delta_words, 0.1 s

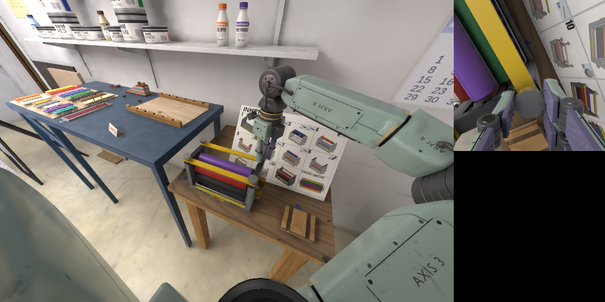R 127 353 404, 0 100 -1, 79 0 61, 28. Base. Head 32 39. Camera 1354, 0 64 77, 100 0 0

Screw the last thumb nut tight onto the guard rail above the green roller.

R right 1 cw 29 close 28 B500500500
